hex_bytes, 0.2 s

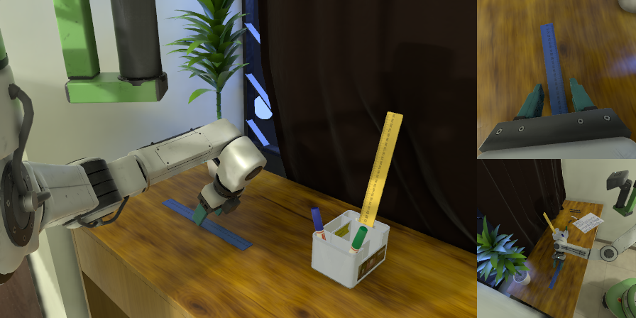R -88 548 903, -40 81 42, 71 0 70, 52. Camera 579, -1 41 91, 100 2 0

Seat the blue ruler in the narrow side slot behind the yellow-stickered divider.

7EA7EE823800800800728
